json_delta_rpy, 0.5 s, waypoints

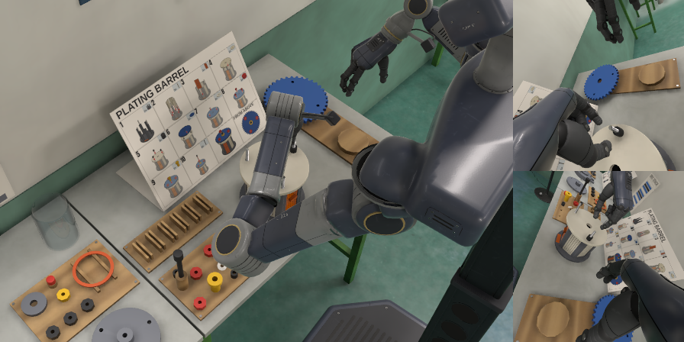R 368 -280 230, 1 0 -100, 47 88 1, 92, tips 15 -6 125, 24 100 125, 6 100 125, -10 40 66, -22 39 60. L 423 -40 210, 1 -2 -100, -48 88 -2, 15, tips 15 -26 124, 15 -68 126, 6 -44 72, -10 -41 64, -22 -39 59. Base. Camera -102 819 1331, 37 -50 -78, -79 -61 2

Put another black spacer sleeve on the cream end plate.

{"right": {"position": {"x": -0.5, "y": 1.3, "z": 0.5}, "rotation": {"roll": -0.1, "pitch": 0.0, "yaw": 0.0}, "grip": 0.95, "thumb": {"thumb_x": 0.1, "thumb_y": 0.1, "thumb_z": 0.0}, "index": {"index_x": -0.1, "index_y": 0.0, "index_z": 0.0}, "middle": {"middle_x": -0.1, "middle_y": -0.5, "middle_z": -0.1}, "ring": {"ring_x": 0.0, "ring_y": 0.0, "ring_z": 0.2}, "little": {"little_x": 0.7, "little_y": -0.2, "little_z": -0.4}}, "left": {"position": {"x": -36.2, "y": 186.8, "z": -34.3}, "rotation": {"roll": 0.5, "pitch": 0.5, "yaw": -4.2}, "grip": 0.16, "thumb": {"thumb_x": 0.1, "thumb_y": 0.2, "thumb_z": 0.0}, "index": {"index_x": 0.1, "index_y": 0.5, "index_z": 0.0}, "middle": {"middle_x": 0.3, "middle_y": -0.1, "middle_z": 1.6}, "ring": {"ring_x": 0.0, "ring_y": 0.1, "ring_z": 1.8}, "little": {"little_x": 0.3, "little_y": 0.0, "little_z": 0.2}}, "base": {"forward": -0.2, "left": 0.1, "turn_left": 0.0}}
